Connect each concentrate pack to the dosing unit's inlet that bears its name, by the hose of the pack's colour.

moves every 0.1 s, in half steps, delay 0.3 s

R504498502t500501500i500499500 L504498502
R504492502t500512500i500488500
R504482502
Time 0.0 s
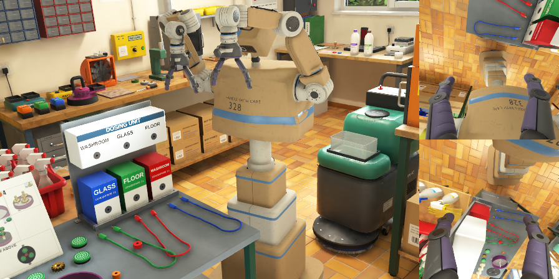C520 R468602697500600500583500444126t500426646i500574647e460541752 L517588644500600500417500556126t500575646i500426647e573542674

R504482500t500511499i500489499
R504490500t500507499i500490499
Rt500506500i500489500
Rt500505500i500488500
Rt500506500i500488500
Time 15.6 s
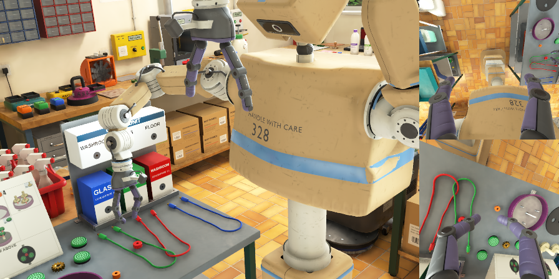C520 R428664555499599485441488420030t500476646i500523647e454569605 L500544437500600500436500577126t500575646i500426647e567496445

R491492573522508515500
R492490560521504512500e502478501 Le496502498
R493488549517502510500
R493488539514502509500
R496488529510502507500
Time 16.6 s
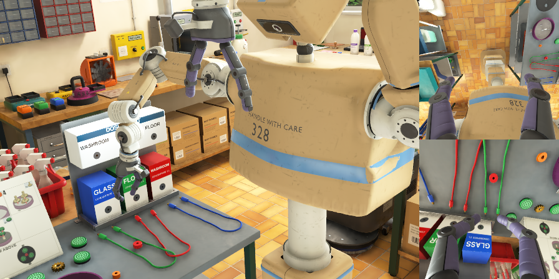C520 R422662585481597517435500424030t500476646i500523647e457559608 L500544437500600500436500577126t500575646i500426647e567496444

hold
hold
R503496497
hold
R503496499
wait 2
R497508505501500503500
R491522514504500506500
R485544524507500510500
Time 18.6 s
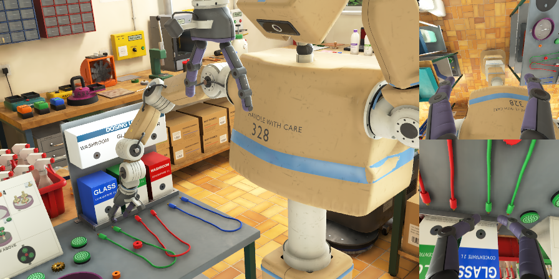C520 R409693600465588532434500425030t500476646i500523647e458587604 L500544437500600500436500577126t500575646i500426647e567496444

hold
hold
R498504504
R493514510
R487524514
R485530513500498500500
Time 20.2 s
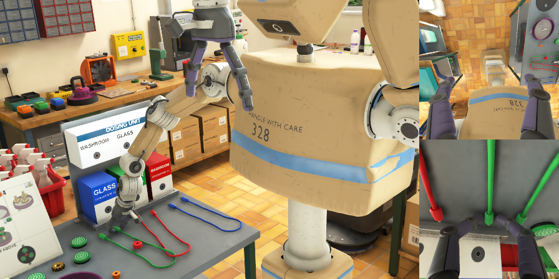C520 R405706604463587532434500425023t500480646i500519646e459598599 L500544437500600500436500577126t500575646i500426647e567496444

R502506496t500505500
R502506496497500501500t500505500i500495500
Rt500505500i500495500
Rt500502500i500499500
R502504496t500516493i500480490
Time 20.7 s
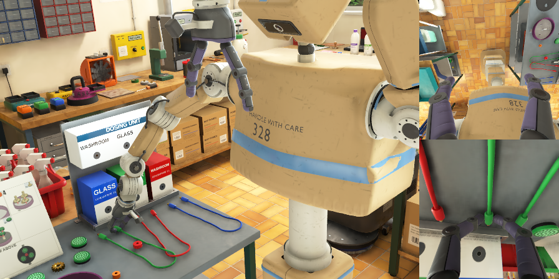C520 R405706605464587533434501425014t500483646i500514647e459598598 L500544437500600500436500577126t500575646i500426647e567496444

R503494495t500529484i500463475
R507480494t500537475i500453461
R519460507499502502500t500533479i500456466
R533448520500506500500t500528484i500461473
R548452540498508499500t500522489i500468481
R559464558498512499500t500521489
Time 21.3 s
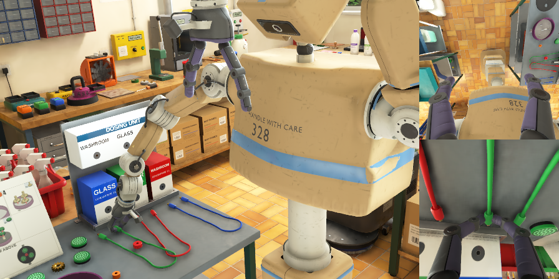C520 R405704604464588532434500425008t500486645i500511646e459596600 L499544438501600500436500577126t500575646i500426647e567497444

R566474568498514499500t500521490i500469482
R565480570498512499500t500516493i500475487
R559484563498510499500
R549488556499508497500
R523492541
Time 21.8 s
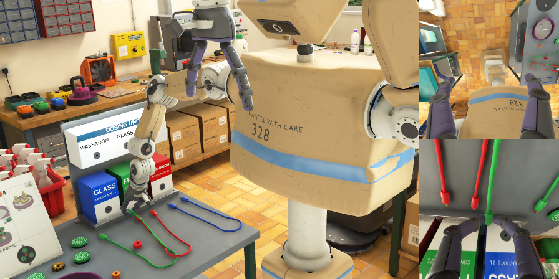C520 R420694618467588534427500432008t500486645i500511646e460577609 L500544437500600500436500577126t500575646i500426647e567496444

R497496525
R494496513
R499496502
hold
hold
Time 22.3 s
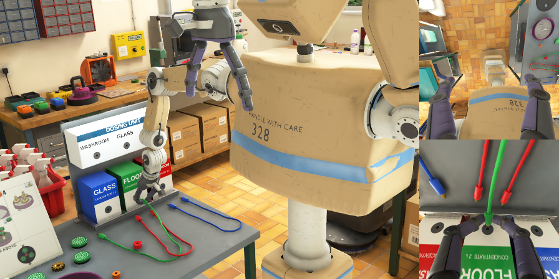C520 R427692630470589535424500435009t500486645i500511646e460574610 L500544437500600500436500577126t500575646i500426647e567496444

hold
R497496507
R491498514
R490498513
R490496513
R492496512
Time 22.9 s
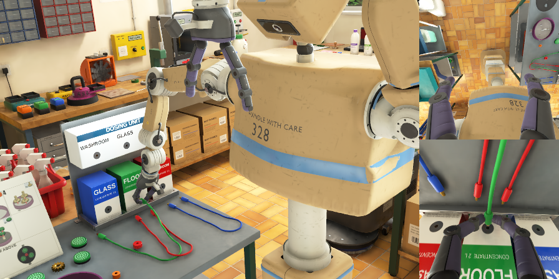C520 R426692631470589535424500435009t500486645i500511646e460574610 L500544437500600500436500577126t500575646i500426647e567496444

R494496513
R492496512
R491494514t500519491i500473485
R488494516t500523489i500468481
R487494518t500526486i500464477
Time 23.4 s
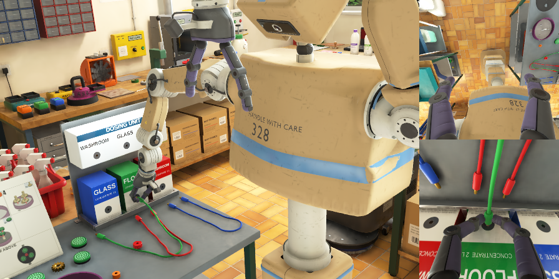C520 R423692634470589535424500435009t500486645i500511646e461575610 L500544437500600500436500577126t500575646i500426647e567496444

Rt500529483i500460472
R492494512t500532480i500456467
Rt500534478i500453462
hold
hold
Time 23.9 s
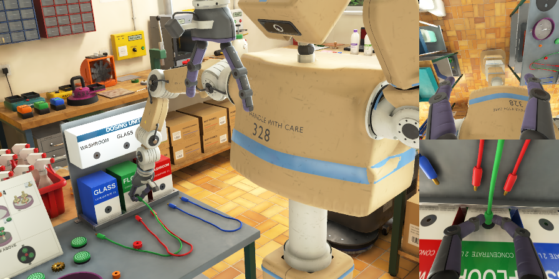C520 R421692636470589535424500435008t500487645i500511646e461576610 L500544437500600500436500577126t500575646i500426647e567496444

R491494514
R488496516
R484496521
R482494525
R482494525
R483494523
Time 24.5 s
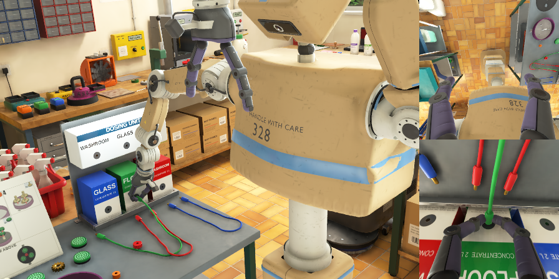C520 R421693636471589534424500435007t500487645i500511645e461577610 L500544437500600500436500577126t500575646i500426647e567496444

R490496513
R497494505
R498494504
hold
hold
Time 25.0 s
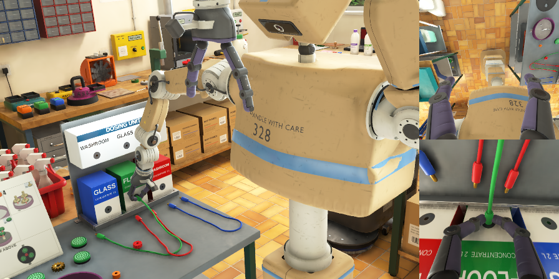C520 R421693637471589534424500435007t500487644i500511645e461577610 L500544437500600500436500577126t500575646i500426647e567496444

hold
R502496501
R503496497
R503496497
Rt500532480i500455466
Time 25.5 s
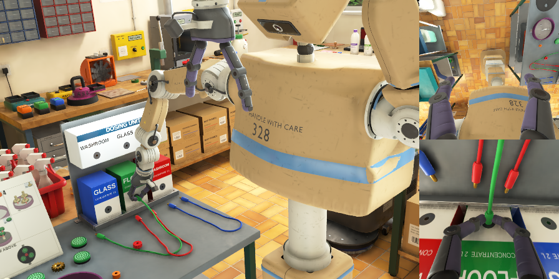C520 R421693637470589535424500435007t500487644i500511646e461577610 L500544437500600500436500577126t500575646i500426647e567496444

Rt500527485i500461474
R503496497t500522489i500468481
Rt500516493i500475487
Rt500518492i500473486
Rt500516493i500477489
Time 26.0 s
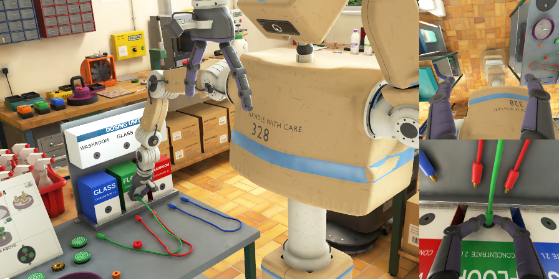C520 R421693637470589535424500435008t500486645i500511646e461576610 L500544437500600500436500577126t500575646i500426647e567496444

Rt500506498i500492497
Rt500499500i500501500
Rt500497500i500503500
Rt500496499i500505499
Rt500491500i500510500
hold
Rt500496501i500506501
R504494500
R505484498t500501500
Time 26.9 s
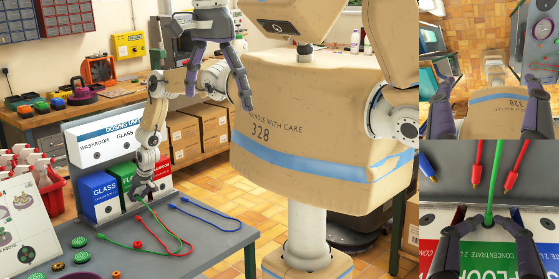C520 R421693637470589535424500435024t500478646i500519646e461576610 L500544437500600500436500577126t500575646i500426647e567496444

R507470494
R512452488
R524444487500498500500
R554466497500496500500
R585500506501494503500
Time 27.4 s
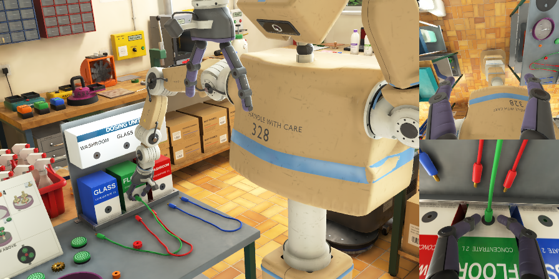C520 R422688636470589535424500435029t500477646i500523647e459569610 L500544437500600500436500577126t500575646i500426647e567496444

R596524511501492503500
R599536510502490501500
R591538507502492501500
R583536505501492503500
R564526505
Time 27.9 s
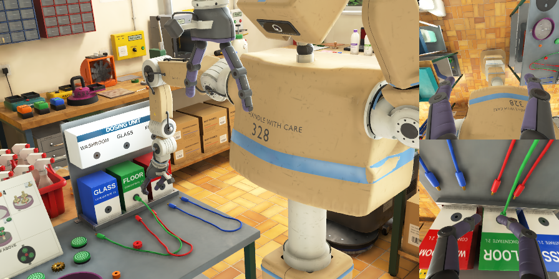C520 R438686636467588535427500432029t500477646i500523647e459566610 L500544437500600500436500577126t500575646i500426647e567496444

R540514503
R520504500
hold
hold
hold
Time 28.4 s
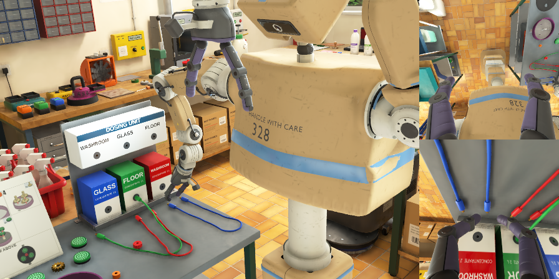C520 R456694637465587534431500428029t500477646i500523647e466577614 L500544437500600500436500577126t500575646i500426647e567496444

hold
R497506505
R493514510
R489524515
R485532517
R490532513
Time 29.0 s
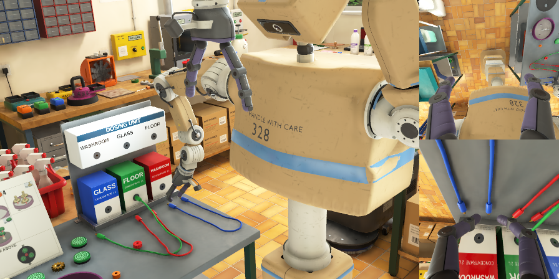C520 R456695638465587534431500428029t500477646i500523647e466578614 L500544437500600500436500577126t500575646i500426647e567496444

R497526505
R500518500
R503510499t500505500i500495500
R503508499
R503508499i500495500
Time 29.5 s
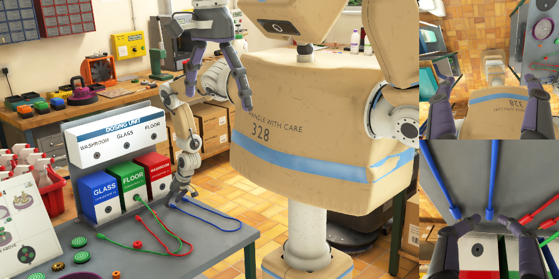C520 R453704641465587533431500428029t500477646i500523647e470586614 L500544437500600500436500577126t500575646i500426647e567496444

Rt500505500i500495500
Ri500495500
Rt500505500i500495500
Rt500505500i500495500
Rt500505500i500495500
